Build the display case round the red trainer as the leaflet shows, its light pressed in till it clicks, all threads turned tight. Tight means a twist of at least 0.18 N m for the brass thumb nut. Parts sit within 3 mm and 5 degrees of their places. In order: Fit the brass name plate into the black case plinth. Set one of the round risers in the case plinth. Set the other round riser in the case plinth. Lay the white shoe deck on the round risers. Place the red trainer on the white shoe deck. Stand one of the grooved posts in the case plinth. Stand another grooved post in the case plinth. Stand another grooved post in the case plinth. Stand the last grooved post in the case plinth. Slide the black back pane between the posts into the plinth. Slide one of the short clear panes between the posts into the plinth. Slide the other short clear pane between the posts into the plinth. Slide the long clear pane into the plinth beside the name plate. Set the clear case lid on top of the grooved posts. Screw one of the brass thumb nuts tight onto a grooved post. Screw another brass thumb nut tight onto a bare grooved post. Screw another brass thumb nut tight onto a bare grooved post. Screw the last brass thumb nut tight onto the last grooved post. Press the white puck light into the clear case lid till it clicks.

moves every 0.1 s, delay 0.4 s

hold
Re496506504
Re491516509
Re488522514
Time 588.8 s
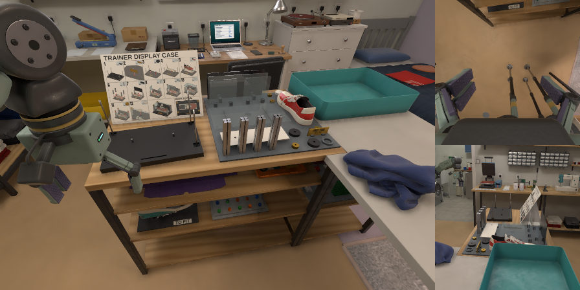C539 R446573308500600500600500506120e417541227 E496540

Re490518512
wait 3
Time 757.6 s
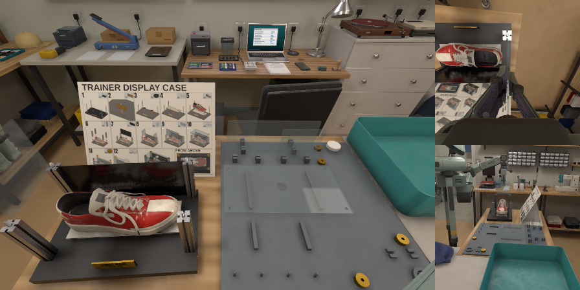C540 R399564317498600499400498494002e409539235 E471541

hold
R500501500
R500500500
hold
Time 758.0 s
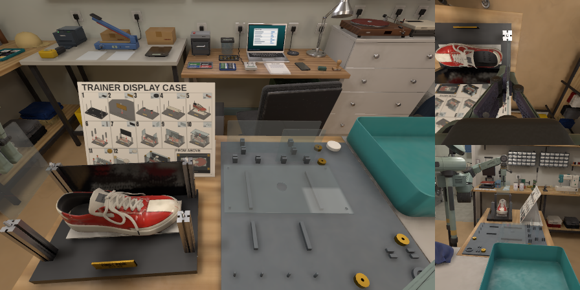C540 R399566317498600499400498494002e409539235 E471541

hold
R500510500
R500521500
R500532500
R500539500
R500542500
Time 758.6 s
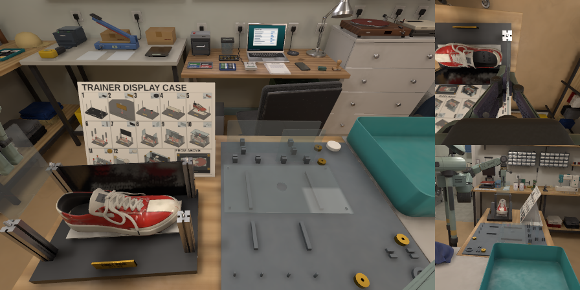C540 R399567317498600499400498494002e408540234 E471541

R501543500
R501538500
R500530500
R500521500
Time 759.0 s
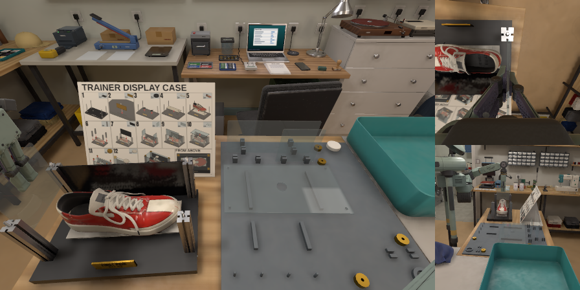C540 R399581317498600499400498494002e406546232 E471541

R500514500
R500510500
R500507500
hold
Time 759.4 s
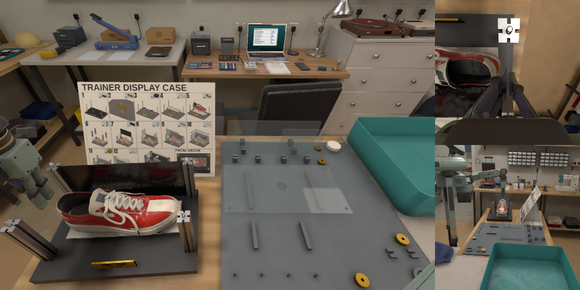C540 R399597317498600499400498494002e404555229 E471541

R500501500
hold
hold
R500500500500500500510
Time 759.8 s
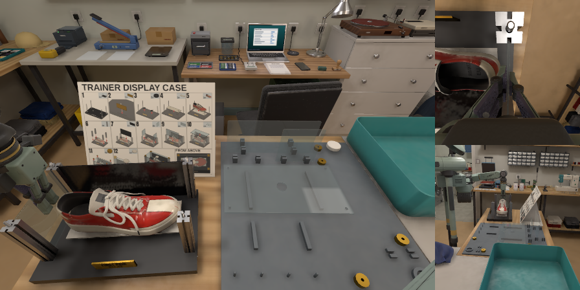C540 R399600317498600499400498494002e403556229 E471541

R500500500500500500507
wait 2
R500494500
R500483500
R500469500
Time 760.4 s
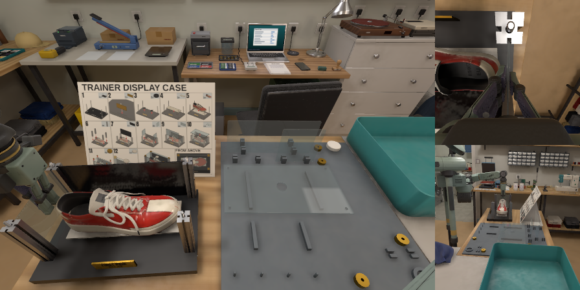C540 R399600317498600499400498494013e404556228 E471541

R500457500
R502450501
R505446502500501500500
R511447504499503500500
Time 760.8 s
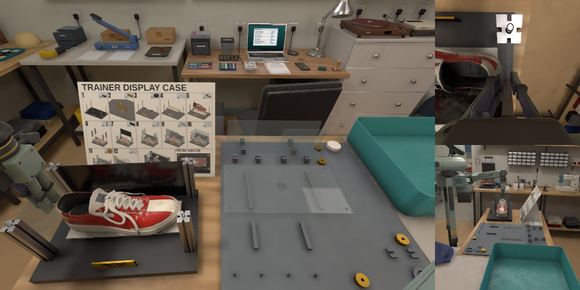C540 R399597317498600499400498494013e404555229 E471541

R519451507499506500500
R529458511500509500505
R538466514500511500500
R544476516499512500500
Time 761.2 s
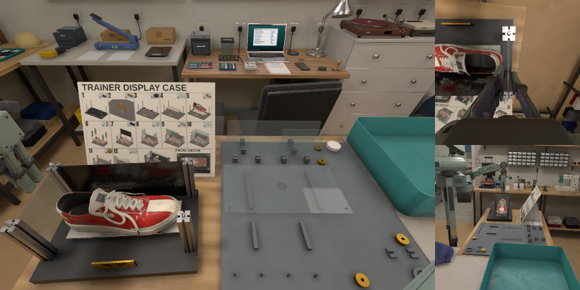C540 R401574318498600500400498495013e408542234 E471541

R548486518499513499500
R550493519500514499500
R550498518500515500500
R552500519500515499500
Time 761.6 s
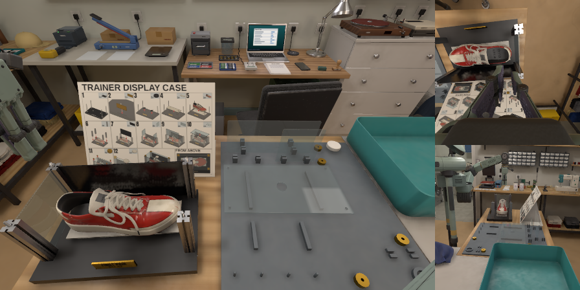C540 R412559322498600500400498507018e410535240 E471541

R551500519500514499500
R552500519500515499500
R551500519500515499500
R551501519500514499500
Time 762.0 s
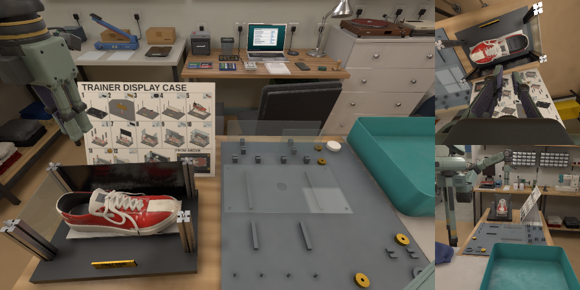C540 R435555331498600499404498529018e413530253 E471541

R551500519500514499500e515497538
R551500519500514499500e514506545
R551500519501515499500e517508547
R550501519501515500500
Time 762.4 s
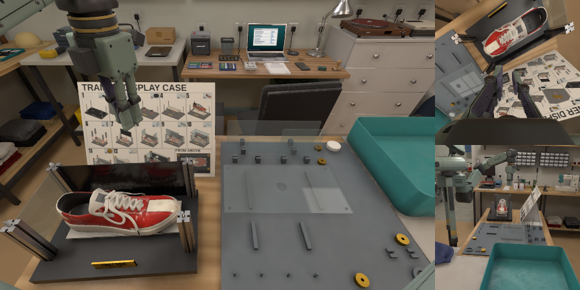C540 R455555338498600499412499547018e417528264 E471541

R552500519500515500500
R552500519500514499500
R552500520501514499500
R550500519501514499500
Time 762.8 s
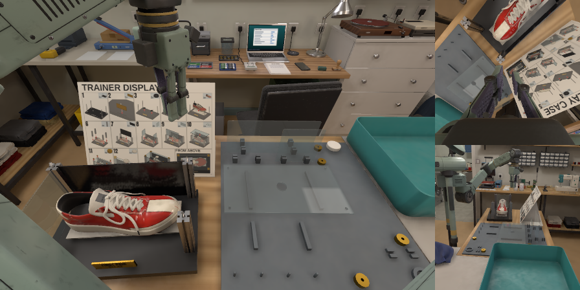C541 R479555347499600499426500567018e427528287 E471541

R551500518500515499500
R552501519500515499500
R552501520501515499500
R551500519501515499500
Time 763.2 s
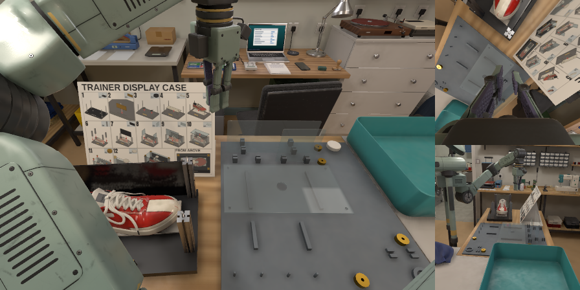C540 R501554355499600500441500581018e441527302 E471541

R551500519501514500500
R550501519501514500500
R551502520501515499500
R549507519501514499500
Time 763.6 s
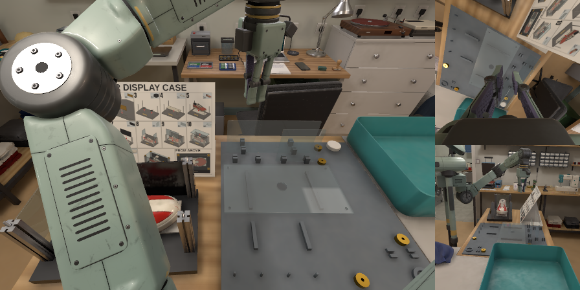C540 R521555362500600499458501591018e455527312 E471541

R548514518501514499500
R544525517501512500500
R535536514501510500500
R524541510501507499500
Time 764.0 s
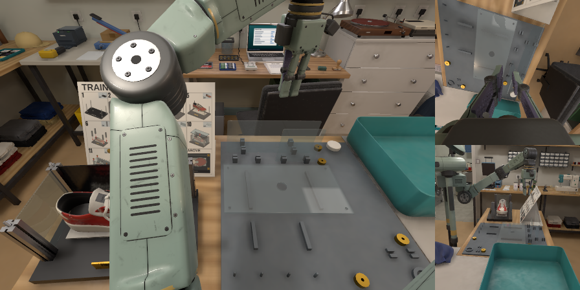C540 R543555371499600499479501598018e477529321 E471541

R513541507501504499500
R506534504
R502523502
R500512500
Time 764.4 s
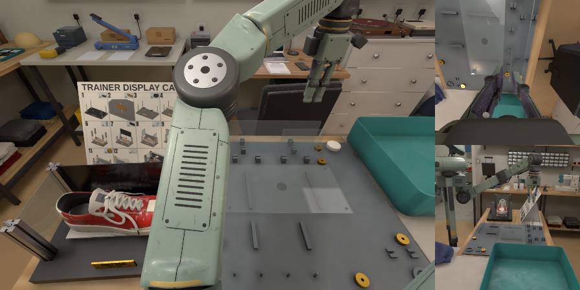C540 R562566378499600500498500600018e496538326 E471541

hold
hold
hold
hold
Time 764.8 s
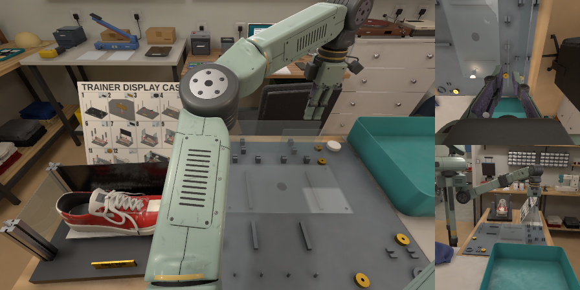C540 R565579379500600500500500600018e494543329 E471541

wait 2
R501511500500501500497
R501524501
R501534501499500501497
R500538501
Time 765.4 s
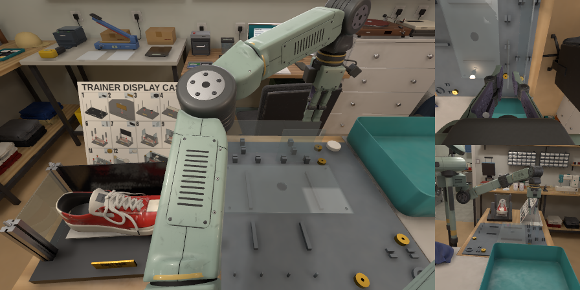C540 R565579379500600500500500600018e494543329 E471541

R501538500
R500535500
R500525500
R500516500
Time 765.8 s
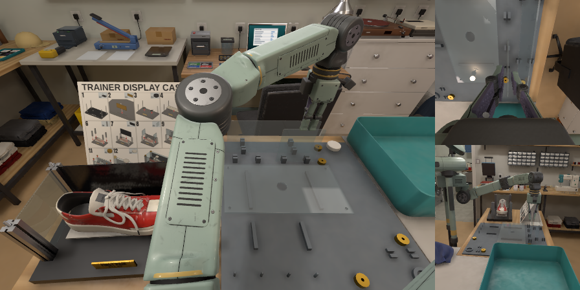C540 R565590379499600500501500600015e492546330 E471541

R500507499
hold
hold
R500500500500500500485
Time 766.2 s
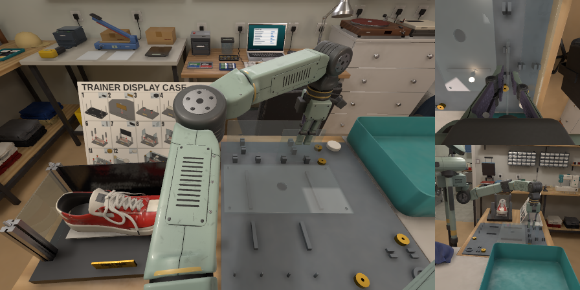C540 R565603379499600500501500600015e490553333 E471541

hold
hold
hold
hold
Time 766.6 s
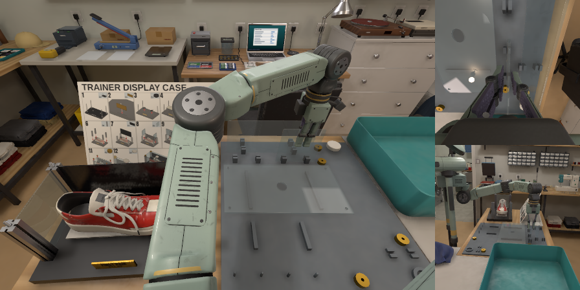C540 R565604379499600500501500600013e489554333 E471541

hold
R500487500
R499475499500501500500
R490466494501505500500
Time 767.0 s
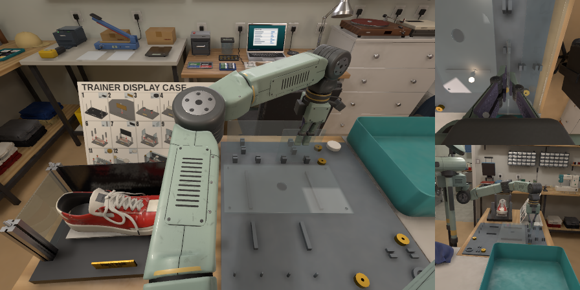C540 R565604379499600500501500600002e489554333 E471541

R479468487501510500500
R469473481500515500500
R464479476499518500500
R462482475499519500500
